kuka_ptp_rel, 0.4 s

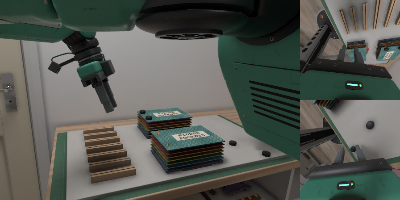R joints 68 60 -91 125 -94 76 -3, 385 -217 926, -24 19 -95, 88 -36 -29, 37. L joints 86 70 -92 123 105 -75 116, 437 265 1046, -14 -34 -93, 92 -40 1, 27. Torso joints 720. Base. Camera -116 355 1211, 91 -33 -26, -34 -94 2

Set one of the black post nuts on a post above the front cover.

R: PTP_REL {A1 -1.10, A2 1.64, A3 -3.86, A4 8.04, A5 -17.73, A6 2.69, A7 3.76}
L: PTP_REL {A1 -0.02, A2 -0.03, A3 -0.01, A4 -0.09, A5 0.02, A6 0.00, A7 -0.06}
